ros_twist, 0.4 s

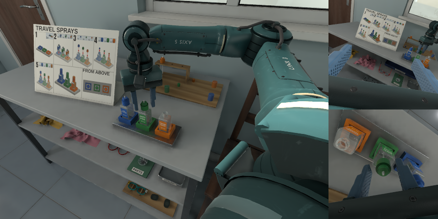R 443 -277 110, 0 0 -100, 39 92 0, 44. L 342 312 284, 71 -70 -7, -70 -71 3, 110. Base. Head -41 40. Camera 93 -56 431, 58 -50 -64, -66 -75 0

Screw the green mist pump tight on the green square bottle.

right_twist: {linear: {x: -0.001, y: 0.001, z: -0.003}, angular: {x: 0.00, y: 0.00, z: 0.02}}
right_gripper: {position: 0.044}
left_twist: {linear: {x: 0.000, y: 0.000, z: 0.000}, angular: {x: 0.00, y: 0.00, z: 0.00}}
left_gripper: {position: 0.110}
cmd_vel: {linear: {x: 0.000, y: 0.000}, angular: {z: 0.000}}
head: {pan: 0.00, tilt: 0.00}
